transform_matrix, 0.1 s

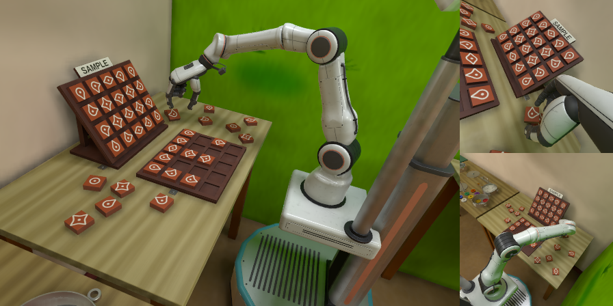R 705 -103 77, 9 -4 -100, 83 55 5, 35, tips 21 28 177, 21 106 178, 9 62 106, -14 57 94, -30 56 84. Base. Camera 229 924 602, 19 -82 -55, -94 -31 14
matrix: -0.548 0.832 0.086 0.705 0.833 0.552 -0.036 -0.103 -0.077 0.052 -0.996 0.077; gripper: 0.035; thumb: 0.021 0.028 0.177; index: 0.021 0.106 0.178; middle: 0.009 0.062 0.106; ring: -0.014 0.057 0.094; little: -0.030 0.056 0.084
base: 0.000 0.000 0.000

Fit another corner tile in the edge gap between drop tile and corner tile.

matrix: -0.650 0.752 0.110 0.715 0.753 0.657 -0.042 -0.105 -0.103 0.055 -0.993 0.066; gripper: 0.036; thumb: 0.021 0.027 0.177; middle: 0.008 0.062 0.106
